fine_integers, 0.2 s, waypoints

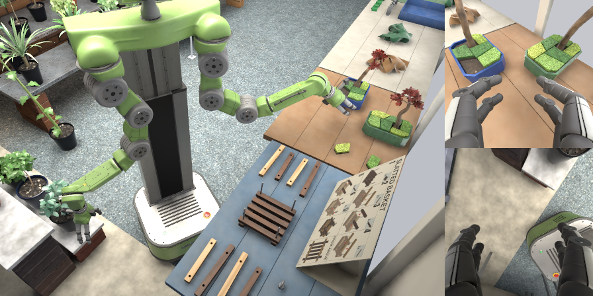R 117 -440 543, 1 0 -100, -86 51 -1, 126, tips 18 -74 147, 18 74 147, -18 74 147, -18 -74 147. L 275 778 933, 13 77 -62, 98 -18 -1, 57, tips 18 37 147, 18 -36 146, -18 -36 147, -18 37 147. Base. Camera 1011 -264 1854, -59 33 -73, 46 89 2
11736,-44020,54263,-15578,27206,-45,12610,1842,-7386,14666,1842,7368,14672,-1842,7368,14672,-1842,-7367,14672,27533,77849,93347,-18527,-15448,-8892,5715,1827,3679,14656,1842,-3636,14627,-1842,-3633,14668,-1842,3671,14673,0,0,0

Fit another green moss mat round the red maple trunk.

11953,-43931,54299,-15603,27238,-33,12610,1842,-7381,14669,1842,7362,14674,-1842,7362,14675,-1842,-7362,14674,27928,77986,93110,-18547,-15453,-8833,5699,1827,3647,14653,1842,-3656,14621,-1842,-3588,14669,-1842,3671,14702,-580,-88,-14
